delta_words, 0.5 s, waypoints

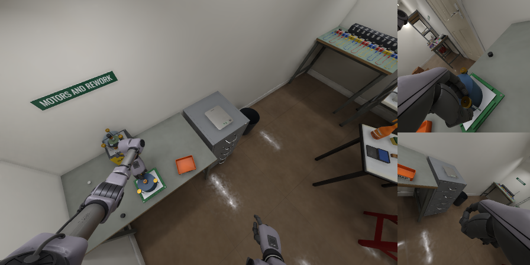R 260 772 -77, 0 100 0, 31 0 95, 0, tips 32 78 94, 26 110 121, 5 41 64, -11 37 59, -27 36 54. L -375 912 225, 0 100 1, -36 0 93, 31, tips 15 -24 124, 23 -70 125, 5 -70 125, -11 -40 66, -27 -38 59. Base. Camera 1019, 0 87 50, 100 0 0

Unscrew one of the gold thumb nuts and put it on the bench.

R right 0t500500500i500500500m500499500r500500500l500500500 L down 1 near 1 tipaway 0t500499500i500501500m500501499r500500500l500500500 B500500500
